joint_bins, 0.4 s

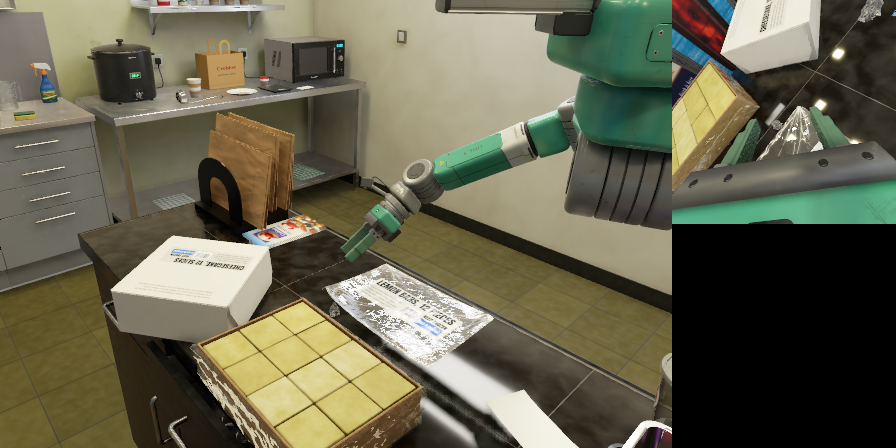R joints 114 90 -120 94 -32 34 -64, 311 -411 117, 71 27 -65, 12 -96 -27, 70. Torso joints 291. Base. Camera 323 549 641, 2 -90 -43, -100 -3 1

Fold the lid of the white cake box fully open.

72 125 140 78 100 142 97 162 128 128 128 128
